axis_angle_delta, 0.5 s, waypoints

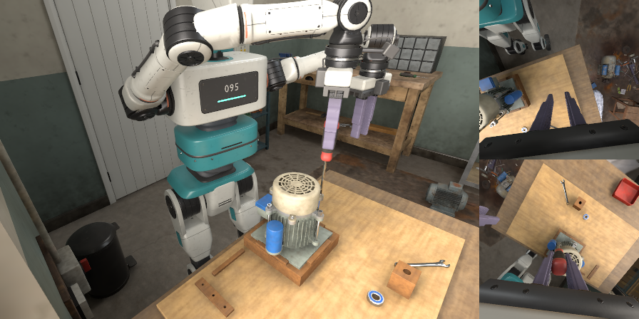R 461 64 329, 0 0 -100, 56 -83 0, 29. L 400 289 270, 0 0 -100, 0 100 0, 30. Base. Camera 808 -420 597, -73 49 -49, 57 82 -2

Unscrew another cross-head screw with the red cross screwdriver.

right position: -0.1 0.1 -0.1; rotation: 0.00 0.00 1.00 60.4; gripper: 0.0
left position: 0.0 0.0 0.0
